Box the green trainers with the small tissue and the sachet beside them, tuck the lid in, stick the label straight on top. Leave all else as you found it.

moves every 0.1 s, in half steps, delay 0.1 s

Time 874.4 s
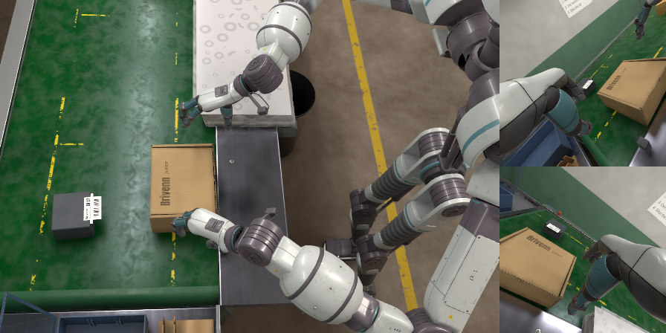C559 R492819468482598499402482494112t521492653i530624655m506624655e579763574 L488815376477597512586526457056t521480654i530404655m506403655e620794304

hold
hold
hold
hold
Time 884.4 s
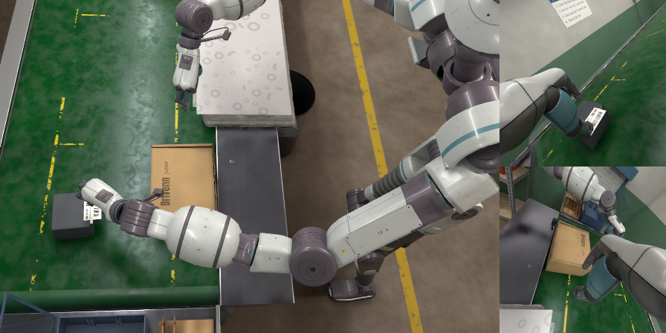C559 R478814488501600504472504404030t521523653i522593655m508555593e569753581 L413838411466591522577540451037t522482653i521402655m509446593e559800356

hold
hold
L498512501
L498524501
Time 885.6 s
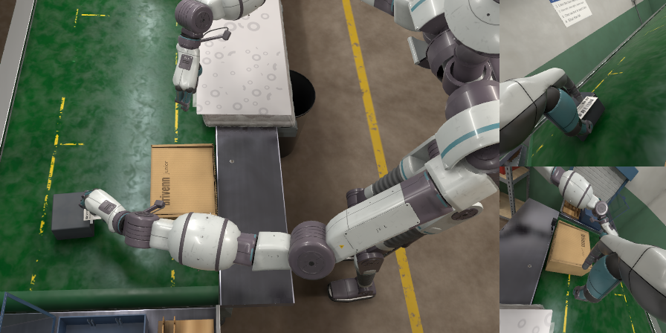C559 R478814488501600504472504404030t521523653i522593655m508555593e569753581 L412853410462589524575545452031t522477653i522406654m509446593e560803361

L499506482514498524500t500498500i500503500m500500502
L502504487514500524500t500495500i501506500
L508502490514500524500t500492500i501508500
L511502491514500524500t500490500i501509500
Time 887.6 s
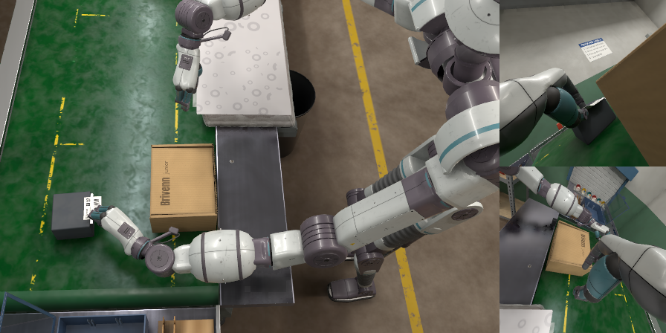C559 R478814488501600504472504404030t521523653i522593655m508555593e569753581 L414852405433561542552579467000t522449650i525431653m509447588e571818373

L501498502t502482493i504523490m500500496
L500492500t502481492i504524489m500500496
L501486502i502525488m500500496
L502478499t501482492i500525488m500499497
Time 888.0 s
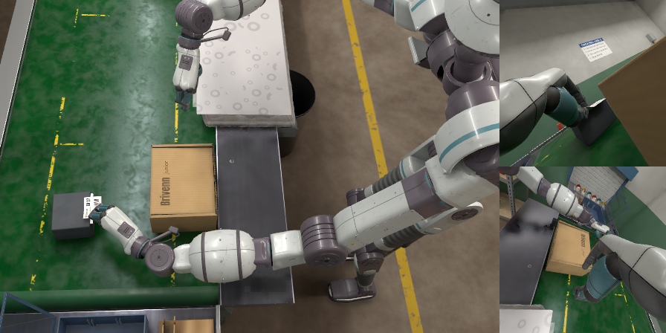C559 R478815487501600504472504404030t521523653i522593655m508555593e569753581 L414851405433561542552579468000t524447650i530433654m509446583e572818373

L502460496m500499498
L503446494t504482493m500498498e512504465
L505438497t504488495i503518492
L505438497t504493498i502512495m500499498
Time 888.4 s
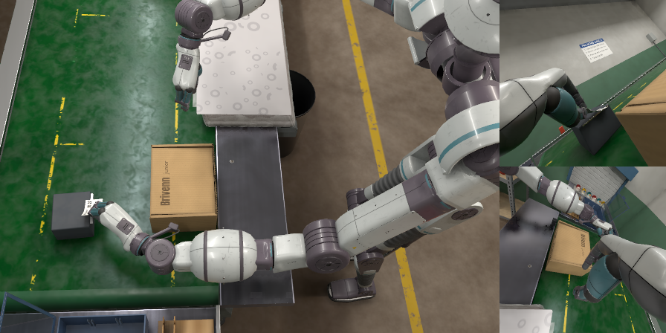C559 R478814488501600503472504404030t521523653i522593655m508555593e569753581 L414844405433561541552579467000t520447650i525434653m509445579e574819369

L503446498t504494499i502511496
L502462499t504497500i501508497
L503482501t504496499
L500492500m500500501
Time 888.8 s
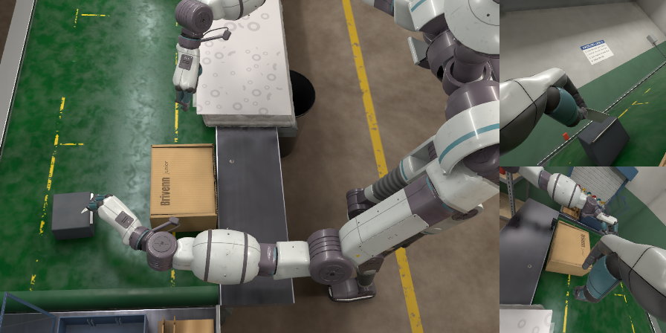C559 R478814488501600503472504404030t521523653i522593655m508555593e569753581 L415833404433562541552579467000t521448651i525433653m509444578e575819363

hold
hold
hold
hold
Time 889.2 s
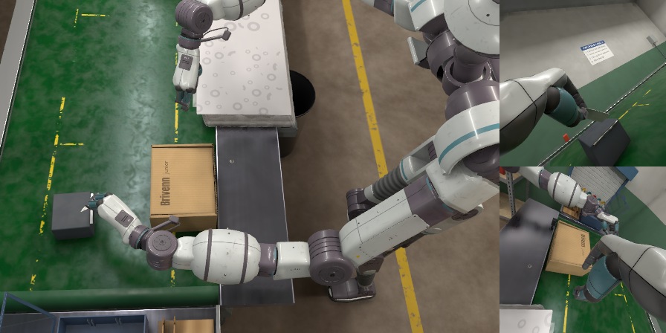C559 R478814488501600504472504404030t521523653i522593655m508555593e569753581 L415832404433561542552579467000t521449651i525433653m509444578e575819362

L502500499
hold
hold
Lt504494498i501509497
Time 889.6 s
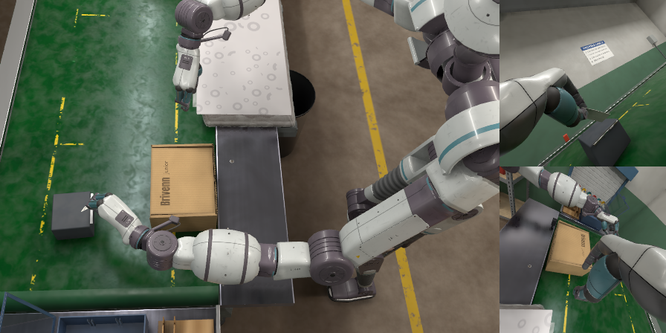C559 R478814488501600504472504404030t521523653i522593655m508555593e569753581 L415832404433561542552579467000t521449651i525433653m509444579e575819362

hold
hold
L500498500
hold
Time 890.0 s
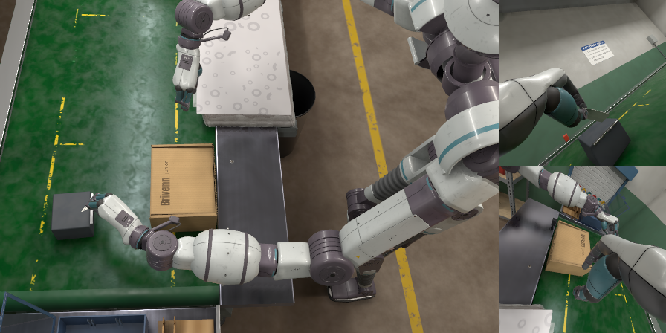C559 R478814488501600504472504404030t521523653i522593655m508555593e569753581 L415832404433561542552579467000t521449651i525434654m509444579e575819362

hold
hold
hold
hold
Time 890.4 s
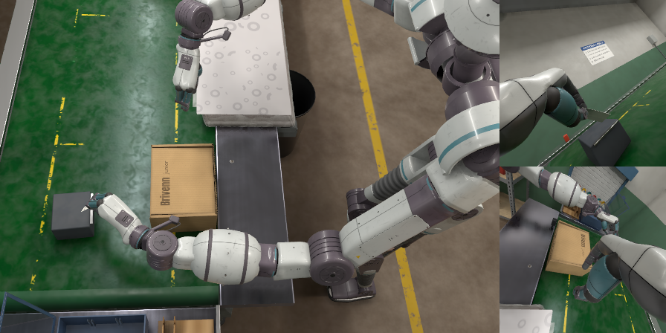C559 R478814488501600504472504404030t521523653i522593655m508555593e569753581 L415832404433561542552579467000t521449651i525434654m509444579e575819362

hold
hold
hold
hold
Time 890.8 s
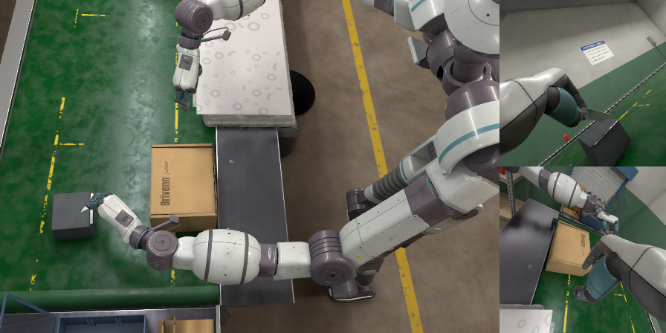C559 R478814488501600504472504404030t521523653i522593655m508555593e569753581 L415832404433561542552579467000t521449651i525434654m509444579e575819362

hold
hold
hold
Lt505493498
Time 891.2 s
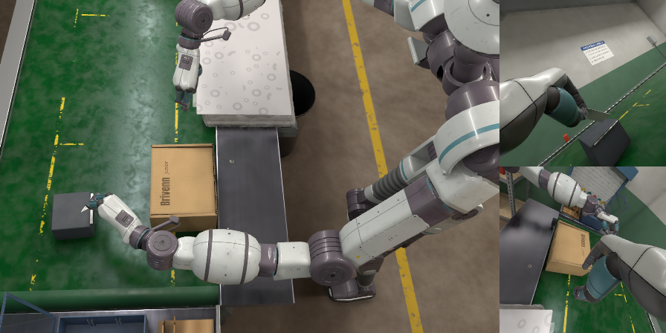C559 R478814488501600504472504404030t521523653i522593655m508555593e569753581 L415832404433561542552579467000t521449651i525434654m509444579e575819362

hold
hold
hold
hold
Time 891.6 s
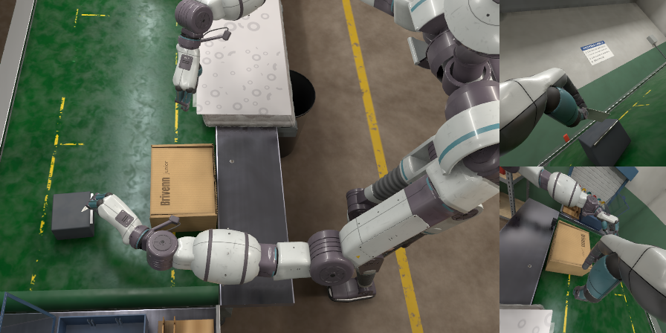C559 R478814488501600504472504404030t521523653i522593655m508555593e569753581 L415832404433561542552579467000t522449651i525434654m509444579e575819362

hold
hold
hold
hold
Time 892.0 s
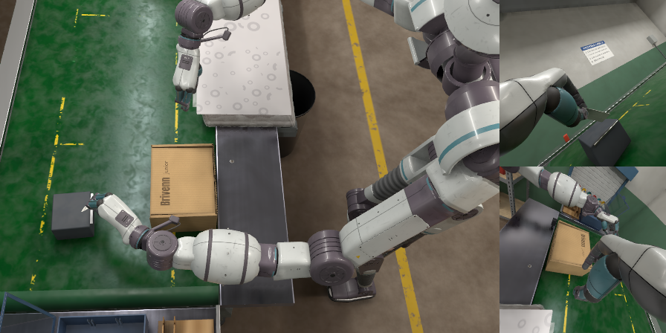C559 R478814488501600504472504404030t521523653i522593655m508555593e569753581 L415832404433561542552579467000t522449651i525434654m509444579e575819362

hold
hold
hold
hold
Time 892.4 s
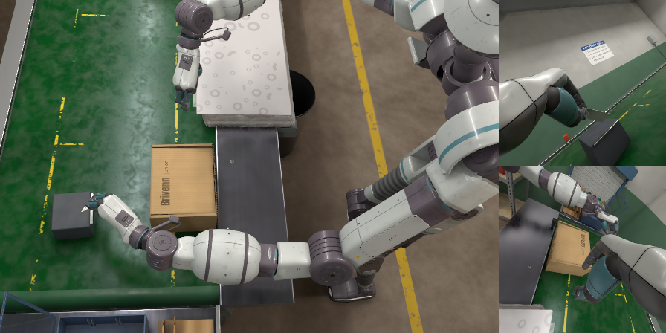C559 R478814488501600504472504404030t521523653i522593655m508555593e569753581 L415832404433561542552579467000t522449651i525434654m509444579e575819362

hold
hold
hold
hold
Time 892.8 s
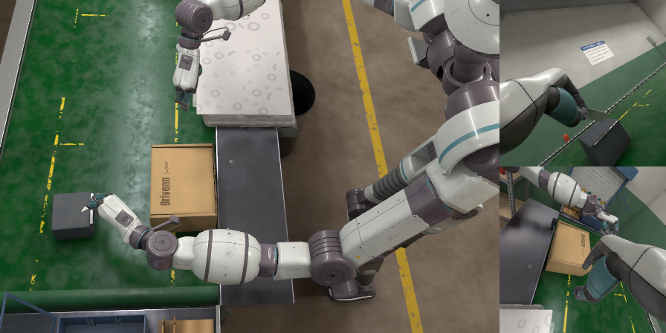C559 R478814488501600504472504404030t521523653i522593655m508555593e569753581 L415832404433561542552579467000t522449651i525434654m509444579e575819362

hold
hold
hold
hold
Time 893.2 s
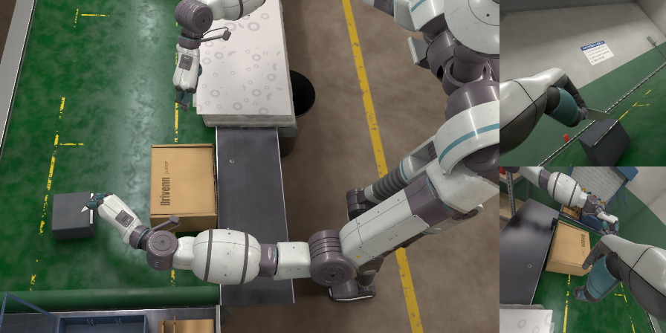C559 R478814488501600504472504404030t521523653i522593655m508555593e569753581 L415832404433561542552579467000t522449651i525434654m509444579e575819362

hold
hold
Lt506493498
hold
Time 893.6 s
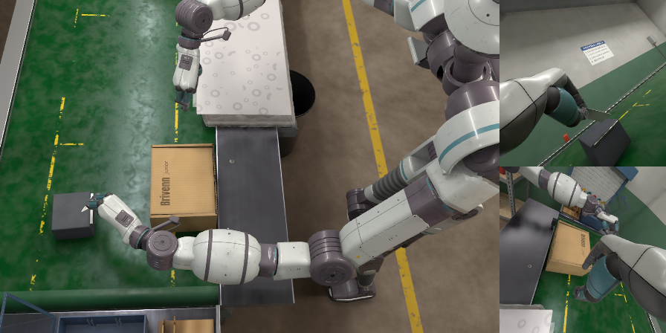C559 R478814488501600504472504404030t521523653i522593655m508555593e569753581 L415832404433561542552579467000t522449651i525434654m509444579e575819362

hold
hold
hold
hold
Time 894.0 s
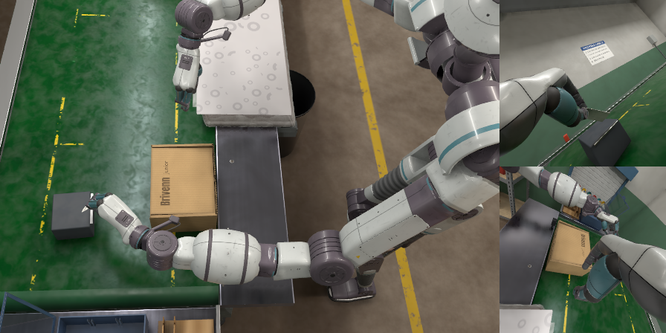C559 R478814488501600504472504404030t521523653i522593655m508555593e569753581 L415832404433561542552579467000t522449651i525434654m509444579e575819362

hold
hold
hold
R497506488t500502500i500499500 L520496507
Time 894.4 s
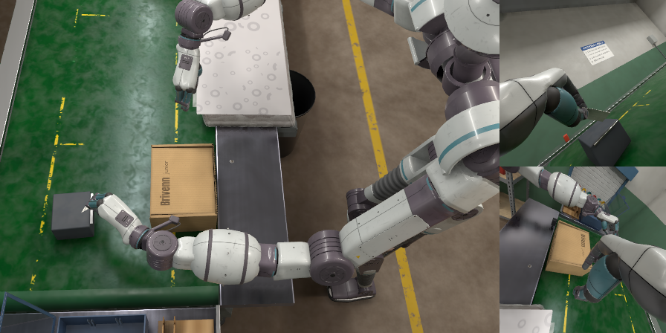C559 R478814488501600504472504404030t521523653i522593655m508555593e569753581 L415832404433561542552579467000t522449651i525434654m509444579e575819362

R496512473t500504500i500495500 L546490515501500502500
R493520453t500505500 L577484525504500502500e569540460
R492524440t500506500i501494500 L595476532506500503500t505490497i502511496e583542452
R491526433t500508500i501493500 L606476535506500503500t505487495i502514494e589540450
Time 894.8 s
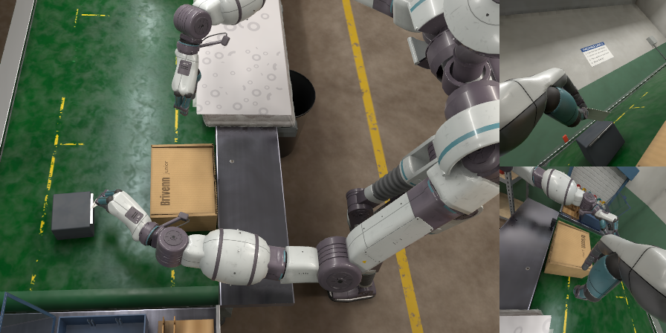C559 R477817483501600503472504404025t521526653i522590655m508554593e567755578 L424830407432561542552580468000t522449651i525434654m509444579e583824358

R489528434t500510500i501491500 L608482539505502504500t506484494i503517493e588538460
R489528437t500511500i501490500 L608488539506502506500t506482493i504520491e588536472
R491528438t500503500i500495500 L609496540507502505500t506479491i504522489e590536484
R492524447t500503500i501495500 L608504539506502503500t506478490i504524488e594536498
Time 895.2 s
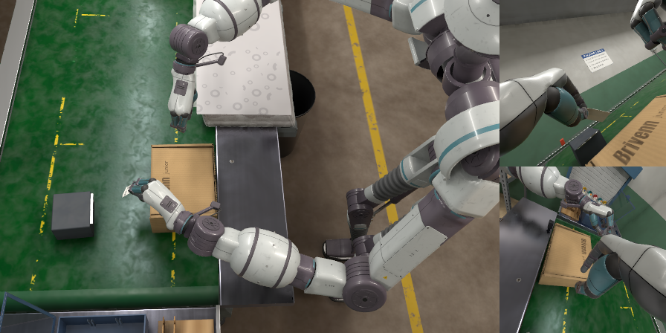C559 R475822469501600504472504404010t522537653i523580655m508555593e560758570 L446826415431557544549582471000t523449651i526434654m509444579e602831348

R494518457t500504500i501495500 L608510539506502503500i501525487
R495510475 L608516539506500503500i502524488
Rt500505500i500495500 L605522541506500503500
Rt500505500i500496500 L587518535
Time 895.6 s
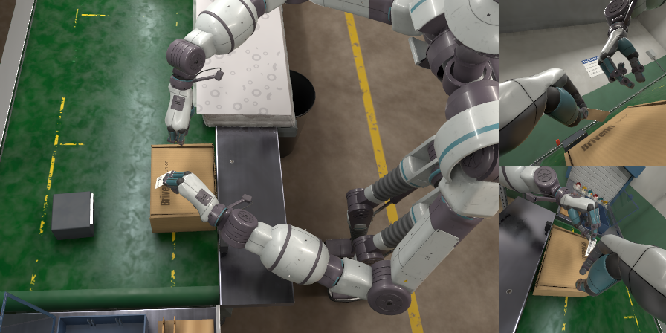C559 R474826460501600504472504404002t522542653i524574655m508555593e555761564 L468827422429554546548584475000t522448651i525435653m509444579e622839349

R501498502t500507498i501494498m500500499 L562512524504502502500e553508492
R500500500500498500500t499501500i500499500m501500500 L532508511e525500488
Rt500503499i500497499m501500500 Le505498488
Rt501510497i502490497m500500497 L498500501t505484494i501518492m500500499
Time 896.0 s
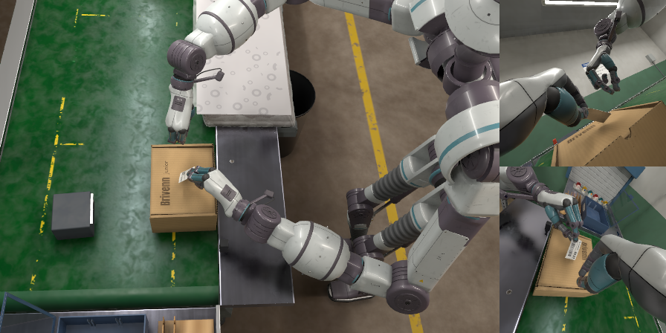C559 R474826460501600504472504404000t522548652i525568654m508555592e556761564 L483830428429551548546586477000t523448651i527434653m509444579e634842350

R500502500t500500501i500501501m499500500 Lt505491497i500512495
Rt500502499i500499499m499500500 Lt505494498i500508497
Rt499497501i499503501m500500502 Li501508497
hold
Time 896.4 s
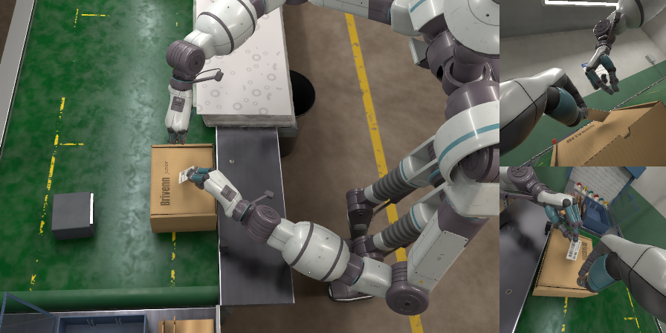C559 R474827460501600504472504404000t522549653i525568654m508554592e555761564 L482830428429551548546586477000t523449651i525434653m509444578e634842349

R502500499
hold
hold
hold
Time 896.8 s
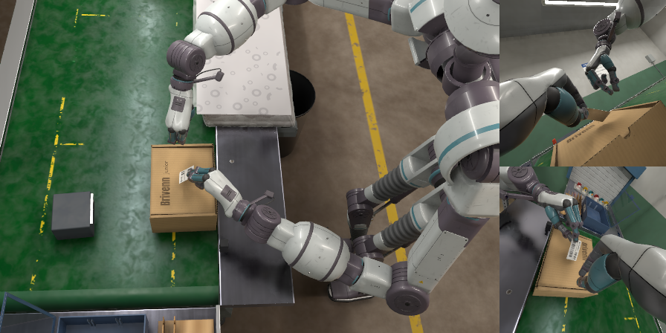C559 R474826460501600504472504404000t521547653i524570655m509555593e555761564 L482830428429551548546586477000t523449651i525434653m509444578e634842349

hold
hold
hold
hold
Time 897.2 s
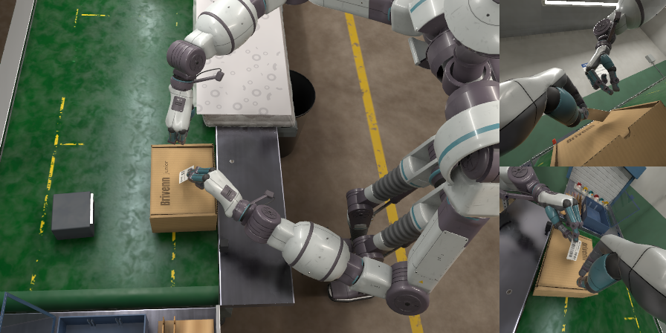C559 R474826460501600504472504404000t521547653i524570655m509555593e555761564 L482830428429551548546586477000t523449651i525434653m509444578e634842349

hold
hold
hold
R500504488 L500508500497502502500e493492481
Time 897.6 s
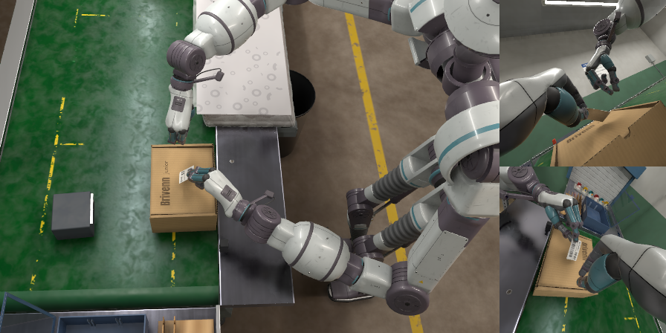C559 R474826460501600504472504404000t521547653i524570655m509555593e555761564 L482830428429551548546586477000t523449651i525434653m509444578e634842349

R501508474 L500520500493504504500e488486468
R503514454500502500500 L497534499487506505500e488488475
R503518442 L496542500482508506500e492496493
R503522442 L495538503479508500500e483490482
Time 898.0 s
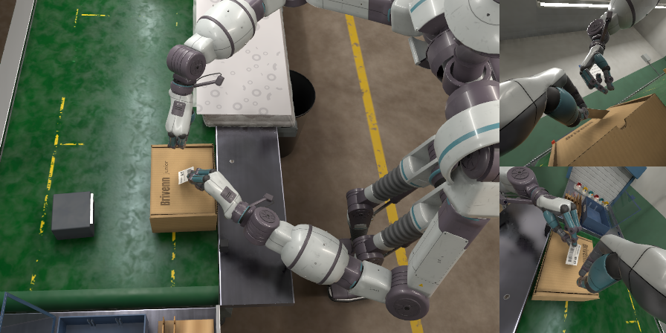C559 R475828455501600503472504404000t521547653i524570655m509555593e554762561 L482834428429552547544585471000t523449651i525434653m509444578e632840345

R503520450 L497530506478506494500e482492485
R502514464 L498518504481502491500t505491497i502510496m500500501e491500508
R502510476 L498516501487500489500t505488496i502513495
R501504490 L499506498492500493500t505485495i503515494
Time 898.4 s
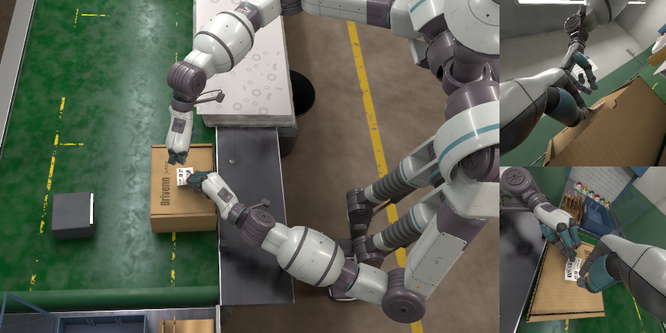C559 R475832444501600504472504404000t521547653i524570655m509555593e550764555 L482841428432560542544579458000t523449651i525434653m509444578e630839344

L500504500t505482493i503518492
Lt505480492i504522490
Lt506478490i505525488
hold
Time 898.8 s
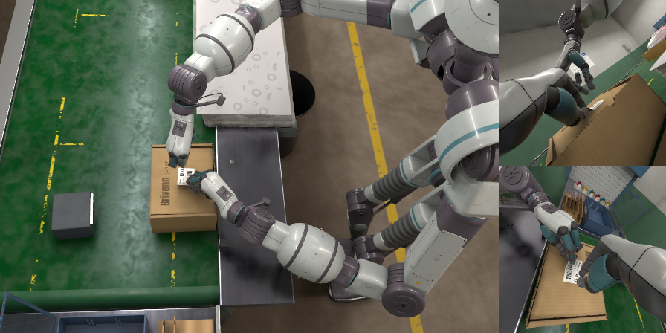C559 R475833443501600504471504404000t521547653i524570655m509555593e550764554 L482841428434563540546577455000t523448651i525434654m509444579e630840348

hold
Lt505479491
hold
hold
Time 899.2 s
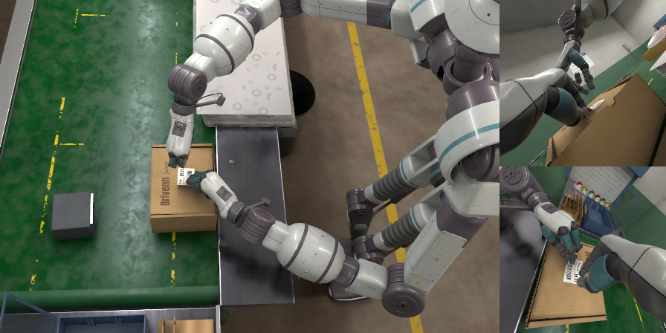C559 R475832443501600503472504404000t521547653i524570655m509555593e550764554 L482841428434563540546577455000t523448651i525434654m509444579e630840348

hold
hold
hold
hold
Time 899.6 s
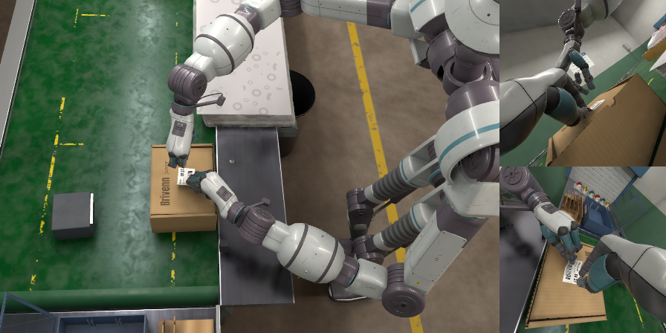C559 R475832443501600503472504404000t521547653i524570655m509555593e550764554 L482841428434563540546577455000t523448651i525434654m509444579e630840348

R499504498 L500502500500498500500
R500506496 L500500500501496502500
R500510493 L501498502503494501500
R499510491 L501498502503494501500
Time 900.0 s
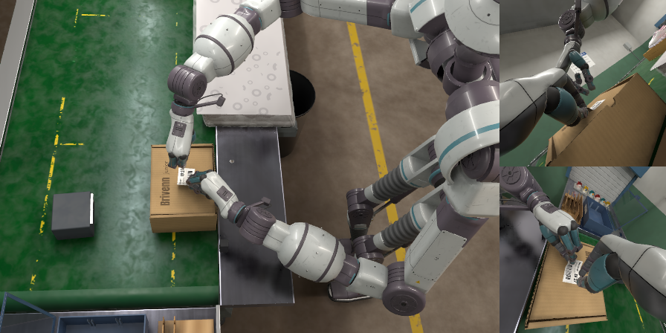C559 R475833443501600503472504404000t521547653i524570655m509555593e550765553 L482841428433563539546577456000t523448651i525434654m509444579e631841349

R499512491 L501498502500494500500t505481493i504522490
R500512493 L502502503498494501500t504488496i503516494m500500499
R501510495 L504504502497494499500t503494498i501509496
R501508495 L503504501499494498500t503493497i500511495
